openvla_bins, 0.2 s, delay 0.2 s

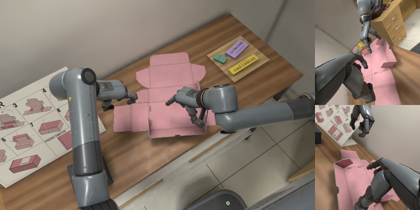R 88 21 827, -4 49 87, -72 -62 32, 70, tips 16 -12 122, 29 105 124, 6 44 75, -13 40 67. L -128 -2 795, 7 41 91, -91 39 -10, 28, tips 17 -16 108, 27 -77 108, 6 -44 75, -13 -41 67. Base. Camera 858, -7 -47 -88

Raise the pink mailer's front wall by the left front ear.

127 134 125 128 139 153 187 128 128 128 128 128 128 128 128 128 128 128 128 128 128 128 128 128 128 74 128 128 128 128 128 128 128 128 128 128 128 128 128 128 128
